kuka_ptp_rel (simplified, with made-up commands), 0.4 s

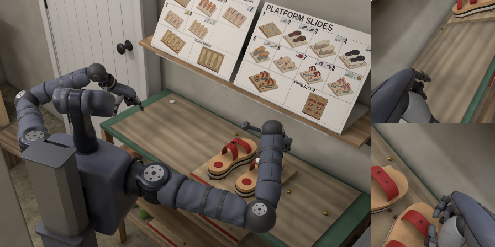R joints 103 96 -87 108 82 -70 18, 458 -506 900, 0 -1 -100, 100 -10 0, 6, tips 18 32 105, 18 63 108, 7 44 74, -10 40 65, -22 40 59. L joints 85 48 -64 114 86 -76 16, 491 111 922, 0 0 -100, -64 77 0, 72, tips 15 12 123, 15 -105 123, 6 -43 74, -10 -41 66, -22 -39 60. Torso joints 511. Base. Camera -837 -717 1991, 74 32 -59, 39 -92 -1

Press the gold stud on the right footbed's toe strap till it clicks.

R: PTP_REL {A1 -1.56, A2 0.28, A3 -1.33, A4 -0.11, A5 -0.59, A6 2.68, A7 0.04}
R: GRIP(7.4)
L: PTP_REL {A1 0.04, A2 -0.52, A3 -0.20, A4 -0.64, A5 -0.12, A6 -0.08, A7 -0.15}
SET_base({forward -0.1, left 0.0, turn_left -0.04})
